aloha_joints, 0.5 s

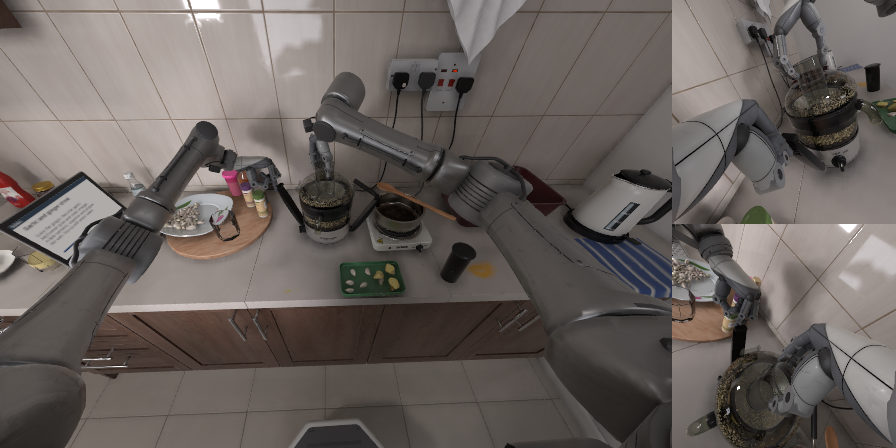R joints 77 29 -53 87 57 -82 43, 748 8 259, -6 -2 -100, 91 41 -6, 55, tips 12 13 134, 25 82 136, 7 86 135, -11 81 131. L joints 61 35 -25 58 99 -75 -39, 789 170 167, -10 -41 -91, -46 82 -33, 0, tips 22 -47 87, 19 -52 135, 7 -47 80, -11 -44 72. Torso joints 797. Base. Head -3 43. Camera 141 -3 601, 73 -4 -69, -5 -100 0
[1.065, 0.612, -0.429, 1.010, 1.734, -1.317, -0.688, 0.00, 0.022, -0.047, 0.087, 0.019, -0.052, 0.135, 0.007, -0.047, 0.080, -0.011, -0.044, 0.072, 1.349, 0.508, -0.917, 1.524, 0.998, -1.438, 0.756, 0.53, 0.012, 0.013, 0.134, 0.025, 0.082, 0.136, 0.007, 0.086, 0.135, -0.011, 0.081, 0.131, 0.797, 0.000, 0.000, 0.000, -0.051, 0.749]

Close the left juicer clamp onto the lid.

[1.057, 0.608, -0.437, 1.078, 1.718, -1.294, -0.625, 0.00, 0.022, -0.047, 0.086, 0.018, -0.052, 0.134, 0.007, -0.046, 0.081, -0.010, -0.043, 0.072, 1.334, 0.512, -0.918, 1.539, 0.971, -1.417, 0.764, 0.39, 0.014, 0.051, 0.125, 0.023, 0.060, 0.130, 0.006, 0.074, 0.133, -0.011, 0.076, 0.130, 0.797, 0.000, 0.000, 0.000, -0.051, 0.749]
